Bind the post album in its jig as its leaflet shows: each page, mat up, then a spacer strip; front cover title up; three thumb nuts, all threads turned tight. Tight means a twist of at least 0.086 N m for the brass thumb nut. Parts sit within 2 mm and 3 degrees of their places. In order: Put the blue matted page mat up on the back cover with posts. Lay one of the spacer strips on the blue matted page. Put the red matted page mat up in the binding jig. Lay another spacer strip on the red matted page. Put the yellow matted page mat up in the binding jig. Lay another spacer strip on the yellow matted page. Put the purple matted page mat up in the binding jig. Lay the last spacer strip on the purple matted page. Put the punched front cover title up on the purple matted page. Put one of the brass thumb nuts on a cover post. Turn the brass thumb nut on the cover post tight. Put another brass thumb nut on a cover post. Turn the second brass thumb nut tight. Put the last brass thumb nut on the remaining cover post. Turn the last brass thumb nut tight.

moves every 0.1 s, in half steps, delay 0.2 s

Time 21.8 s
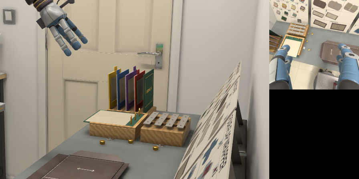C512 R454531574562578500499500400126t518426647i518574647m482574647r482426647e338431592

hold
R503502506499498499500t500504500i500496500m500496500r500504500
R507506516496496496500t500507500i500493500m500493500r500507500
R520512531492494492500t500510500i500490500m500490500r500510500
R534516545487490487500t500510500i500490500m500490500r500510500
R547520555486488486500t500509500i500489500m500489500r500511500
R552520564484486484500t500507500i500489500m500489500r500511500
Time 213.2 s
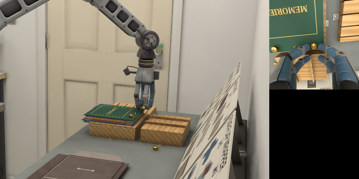C512 R512591638499600500521501598021t518482647i518519647m482519647r482481646e437478615

R491502517500382500500
R489504514500380500500
R486506511500380500500
R483506508500380500500
R483504503500390500500
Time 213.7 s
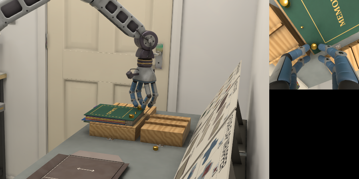C512 R511592643499600499421500562021t518482647i518519647m482519647r482481646e436479618

R489504500501432501500
R496502499501474501500
R500500500500496500500
R500500500
hold
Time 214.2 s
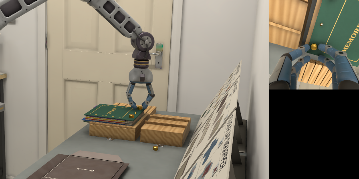C512 R508593644499600500400499490021t518482647i518519647m482519647r482481646e435477618

Rt500502500i500498500m500498500r500501500
Rt500505500i500494500m500495500r500505500
Rt500505500
Rt500505500i500495500m500495500r500505500
Rt500502500i500497499m500499500r500501500
Rt500506497i500491496m500494497r500506497
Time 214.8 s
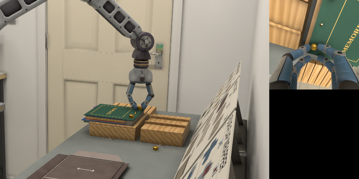C512 R508593644499600500400499491016t518484647i518516647m482516647r482483647e435477618

R501500499500508500500t500510495i500485493m500488495r500511495
R507500499500550500500t500512495i500483493m500486494r500513494
R514500497500594500500t500512495i500482493r500511496
R517500494500614500500
R516500490500618500500t500512495m500493497
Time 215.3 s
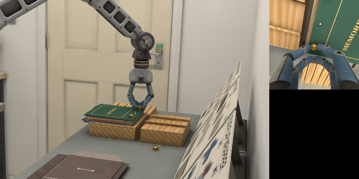C512 R508593644499600500400499506012t518486647i518514647m482506643r482493643e435478618

R514500486500620500500
R510500484500620500500
R506500483500620500500
R501500482499620501500
R497500480499620501500
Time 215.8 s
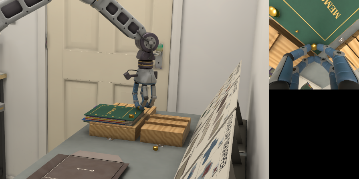C512 R512593641500600500460500592012t518486647i518514647m482506643r482494643e437480617

R494500480500618500500
R490500484500618500500
R487500487500620500500
R484500490500620500500
R482500493500620500500
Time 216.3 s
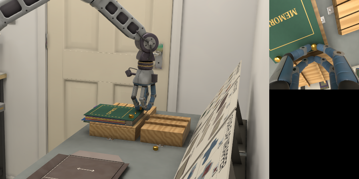C512 R512593636499600500556500583012t518486646i518514647m482506643r482494643e437478614

R482500499500620500500
R480500503499620501500
R483500506499618501500
R484500510500618500500
R486500514500620500500
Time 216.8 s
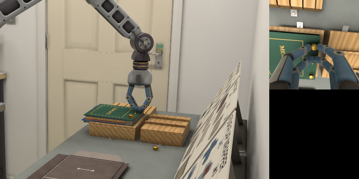C512 R507594635500600500599500485012t518486647i518514647m482506643r482494643e435475614

R489500517500620500500
R493500518500620500500
R499500518500620500500
R503500520500620500500
R507500518500618500500
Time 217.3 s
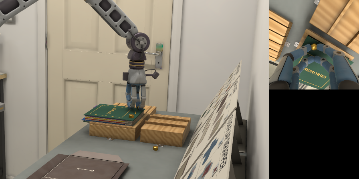C512 R503594638499600500530500405012t518486646i518514647m482506643r482494643e433473616

R510500516500618500500
R513500513500610500500
R507500507500568500500
R503500503500524500500
hold
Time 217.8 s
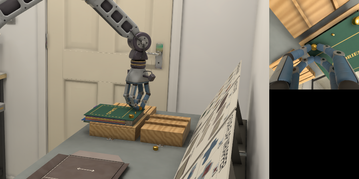C512 R505593643499600500428499431012t518486646i518514647m482506643r482494643e434475618

hold
Rt501509497i499487495m500495498r500505498
R500500500500498500500t500503499i500495498m500498499r500502499
Rt500499500i500501500m500501500r500499500
R499500499500492500500
R494498494500452500500t500499500m500501500r500499500
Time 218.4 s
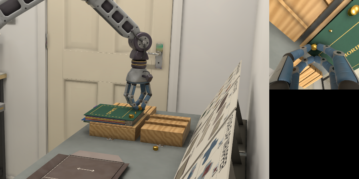C512 R505594643499600500416499446013t518486647i518515647m482506644r482494643e434476618

R492496489500406500500t500499500i500501500m500501500r500499500
R490494484500386500500t500497500i500503500m500503500r500497500
R492494483500382500500t500496499i500504499m500504500r500496500
R497494483500380500500i500503500m500503500r500497500
R501496482500380500500t500499500m500506502r500494502
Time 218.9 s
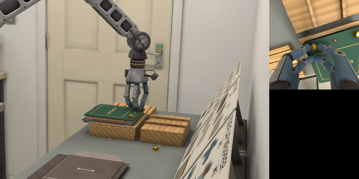C512 R504593641499600499459499409018t518483647i518517647m482508644r482492644e433474617

R504498482501380501500m500506502r500494502
R509498483501380501500i500499499m500507502r500494502
R513500487500382500500i500499499r500496501
R516500490500382500500m500503501r500497501
R517500494500380500500
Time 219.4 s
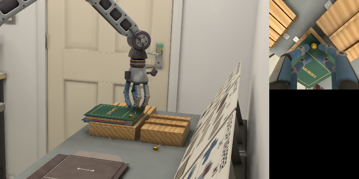C512 R504592636499600500564500423023t518481647i518520647m482516646r482484645e433473614

R517500497501380499500
R517500500500380500500
R518500504500380500500
R517502509500382500500
R514500511500382500500
